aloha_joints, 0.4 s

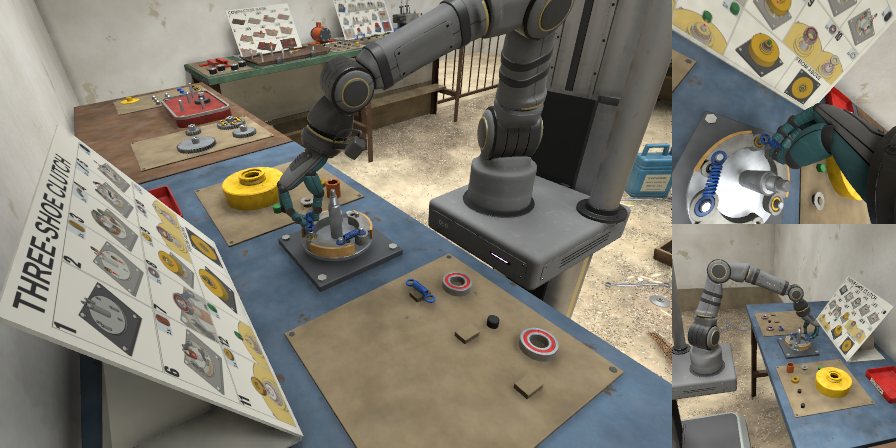R joints 123 -20 115 102 10 42 17, 514 -15 70, -13 7 -99, 89 -43 -14, 7, tips 12 30 104, 20 49 105, 5 49 105. Torso joints 368. Base. Camera 731 495 405, -39 -75 -54, -86 51 -8
[2.155, -0.341, 2.009, 1.788, 0.179, 0.735, 0.302, 0.08, 0.012, 0.030, 0.104, 0.020, 0.049, 0.105, 0.005, 0.049, 0.105, 0.368, 0.000, 0.000, 0.000]

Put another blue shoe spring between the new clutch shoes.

[2.059, -0.352, 1.940, 1.850, 0.123, 0.653, 0.400, 0.00, 0.014, 0.045, 0.099, 0.019, 0.042, 0.103, 0.005, 0.043, 0.102, 0.368, 0.000, 0.000, 0.000]
